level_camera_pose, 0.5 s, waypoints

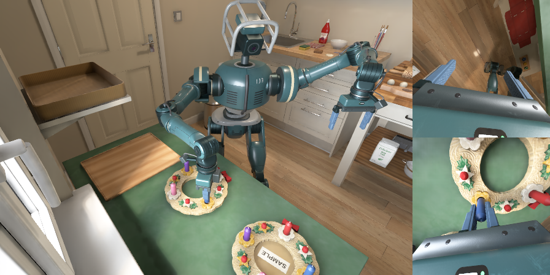R -2 630 544, 0 100 0, 23 0 97, 19. L 536 469 732, 0 100 0, -100 0 -1, 110. Base. Camera 705, 0 58 82, 100 1 0
R499657386500600500523500597019 L634617433500600500400500499110 B500500500

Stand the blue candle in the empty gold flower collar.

R499661386500600500523500597011
